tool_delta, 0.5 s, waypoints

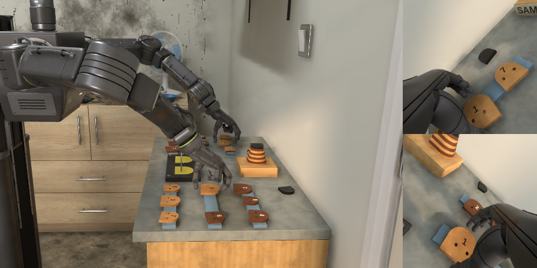R 30 401 930, 0 100 0, 100 0 1, 61, tips 13 2 105, 20 75 105, 5 76 106, -8 34 56, -18 33 50. L 96 400 1349, 0 100 0, -100 0 3, 61, tips 13 -2 105, 20 -75 105, 5 -76 105, -8 -34 55, -18 -33 50. Base. Camera 423, 0 27 96, 100 -2 0

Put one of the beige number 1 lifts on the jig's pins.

R500500507500500500485t500505500i500490500m500490500r500500500l500500499 L500500506500500500485t500495500i500510500m500510500r500500501l500500500 B500500500
